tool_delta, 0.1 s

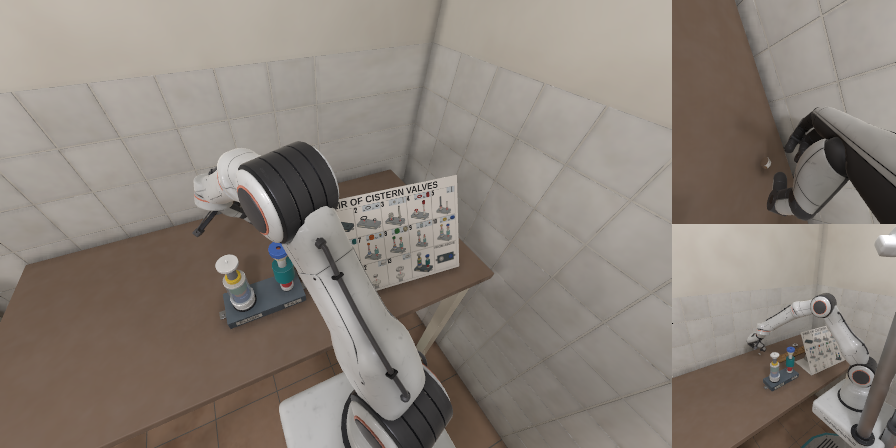R -312 656 689, 36 87 33, -70 1 71, 23, tips 24 36 155, 24 98 156, 9 62 106, -14 57 94, -30 55 85. Base. Camera 737, 0 71 70, 100 0 0

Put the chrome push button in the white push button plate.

R505500508499498501501t500500500i500500500m499500500r500501499l500500500 B500500500
